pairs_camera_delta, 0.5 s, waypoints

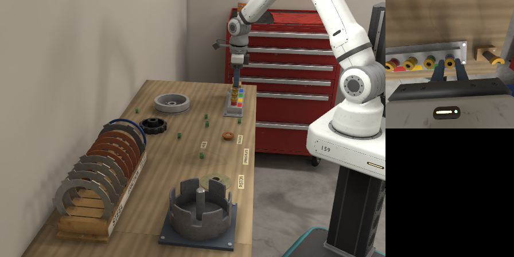R 176 -189 1745, -1 90 44, 14 -44 89, 25. Base. Camera 666, 0 -90 -44

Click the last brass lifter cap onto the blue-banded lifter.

position x=+0 y=+4 z=+2 grip=-4
